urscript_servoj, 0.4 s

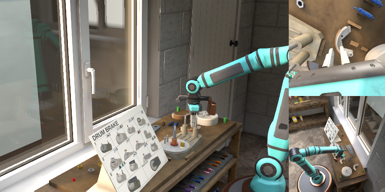R joints -10 -12 130 0 62 153, 484 75 788, 0 0 -100, 60 -80 0, 21. Base. Camera -383 1784 1564, 54 -78 -31, -82 -57 1
servoj([-0.1723, -0.2056, 2.2666, 0.0047, 1.0779, 2.6739])
rq_move(207)
set_base([0.000, 0.000, 0.0000])

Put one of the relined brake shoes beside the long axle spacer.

servoj([-0.1729, -0.1997, 2.2712, 0.0049, 1.0671, 2.6762])
